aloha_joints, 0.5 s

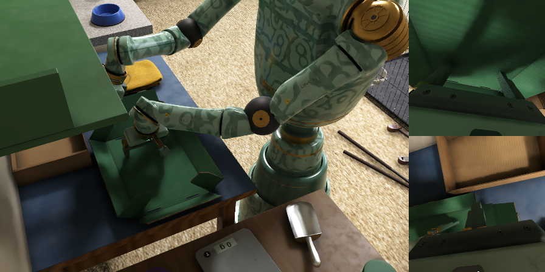R joints 45 12 -32 79 50 -104 -118, 610 -163 109, 44 -1 -90, -2 -100 0, 0. L joints 52 -7 -48 48 74 -88 -28, 516 -65 18, 0 -38 -92, 100 1 0, 101. Torso joints 410. Base. Camera 726 806 879, -31 -66 -68, -90 43 -1
[0.900, -0.117, -0.845, 0.837, 1.283, -1.531, -0.485, 0.91, 0.792, 0.202, -0.560, 1.373, 0.872, -1.815, -2.062, 0.00, 0.410, 0.000, 0.000, 0.000]

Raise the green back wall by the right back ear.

[0.900, -0.126, -0.850, 0.805, 1.270, -1.505, -0.509, 0.91, 0.637, 0.255, -0.572, 1.568, 0.871, -1.870, -1.977, 0.00, 0.409, 0.000, 0.000, 0.000]
